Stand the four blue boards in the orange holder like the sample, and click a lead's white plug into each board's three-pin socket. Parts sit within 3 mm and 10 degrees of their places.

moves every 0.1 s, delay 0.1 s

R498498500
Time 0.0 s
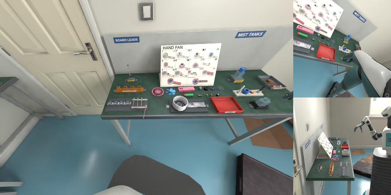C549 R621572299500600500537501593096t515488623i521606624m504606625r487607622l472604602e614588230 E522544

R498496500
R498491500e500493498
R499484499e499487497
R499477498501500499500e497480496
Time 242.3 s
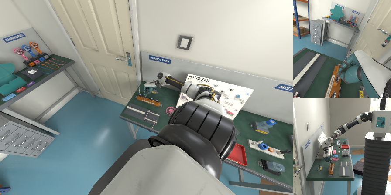C552 R496661382468592479414480546000t515541624i517552626m507544568r490541561l479540555e571592318 E452552

hold
hold
hold
hold
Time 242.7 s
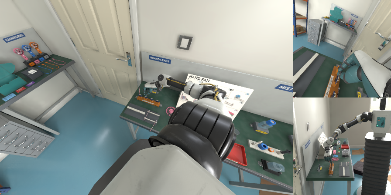C552 R496660382467593485414476546000t515541624i517552626m507544568r490541561l479540555e573590318 E452552

R507498499500498497500
R517498498499495494500
R529499498499491490500
R536499497499489487500
R540500497499488485500
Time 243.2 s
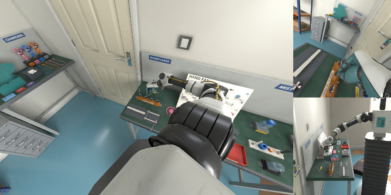C552 R505661382477596482409485539000t515541624i517552626m507544568r490541561l479540555e575584320 E452552

R540501497498488485500
R539507499498488485500
R538512501498488485500
R538517502498488485500
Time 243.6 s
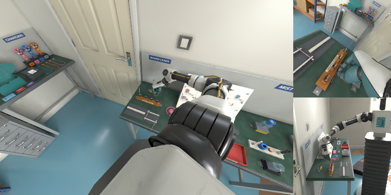C552 R520662381497598478403503525000t515541624i517552626m507544568r490541561l479540555e575581322 E452552

R537517503499489486500
R530515502499490488500i500497499
R522510501499493491500
R511505499500496494500
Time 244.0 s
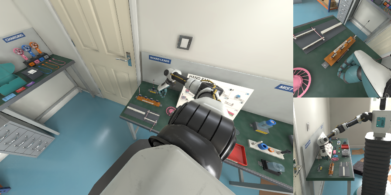C552 R536669382518596477403521510000t515541624i517552626m507544568r490541561l479540555e570589321 E452552

hold
Rt500502499
R499497499500500500500
hold
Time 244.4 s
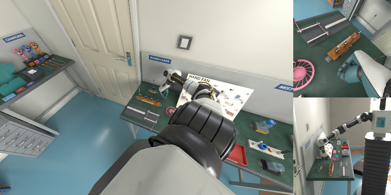C552 R539671382524594478404526506000t515540624i517552626m507544568r490541561l479540555e568591321 E452552

Rt500503499
Rt503503499i500503501m500499501
Rt524513495i498525503m499499517r500498504l501500501
Rt541526484i501559495m497520547r499503533l501498513
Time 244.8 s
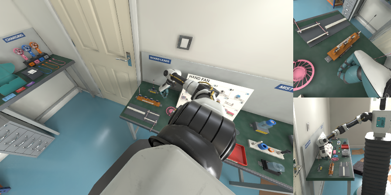C552 R539671382524594477404526506000t517541624i516555626m507543569r490541561l479540555e568591322 E452552

Rt542539470i507579476m497571553r494541558l494515541
Rt522544461i510563469m497603519r490596538l482556544
Rt499539464i509530479m501582489r493599502l479579517
Rt495523477i505509491m502538481r499562477l486565489
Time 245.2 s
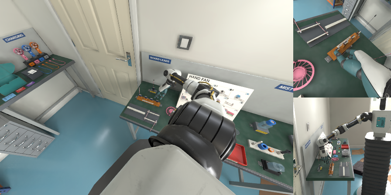C552 R539671382524594477404526506031t565587589i523637605m503628621r482607621l467573605e568591322 E452552

Rt499508490i502503496m501508494r501519484l497525487
Rt499497504i502497503m500475514r501494504l500507494
R500498499t494489514i503486511m500420512r503447522l503480512
Rt484483518i503477516m501398471r506404498l512437507
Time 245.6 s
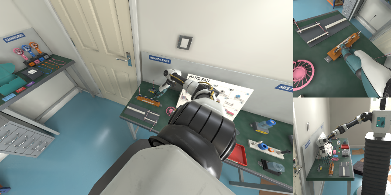C552 R539671382524594477404526506019t559599577i527636605m504630620r483636605l459617590e568591322 E452552

Rt477482515m501427443r507411455l517421475
Rt481488507i501490505r509452442l513446452
Rt488496502i500498500r503492463l507483462
Rt497497500i500499500m500500493r499500486l503500486
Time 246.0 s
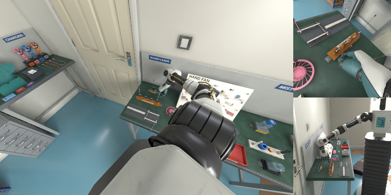C552 R539671382524594477404526506000t535581595i529611622m505539570r491537567l477536564e568591322 E452552

Ri500501499m500501495r499500494l501501495
R499500498t500497500i500502499m500501496l501501496
R499504498l500500498
R499507498l500500499
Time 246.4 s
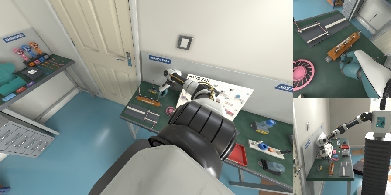C552 R539671382524594477404526506000t533578594i528607624m505540564r490537559l478537555e568591322 E452552

R498509497
R498508497
R499506498
R499504498
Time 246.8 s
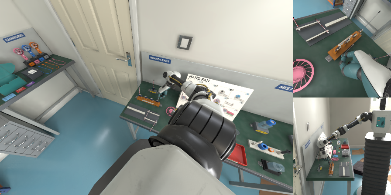C552 R539675382524594477404526506000t533578594i528607624m505540564r490537558l478537555e565595321 E452552

R499503498
R500502499500501500500
R501501498500502500500
R502500497500503500500
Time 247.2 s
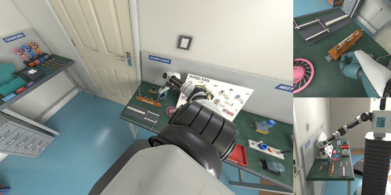C552 R539677382524594477404526507000t533578594i528607624m505540564r490537558l478537555e564596321 E452552

R503499496501505500500i501503498
R505498496501506500500
R505498496500506500500i500503498
R505498496500506500500i500503497
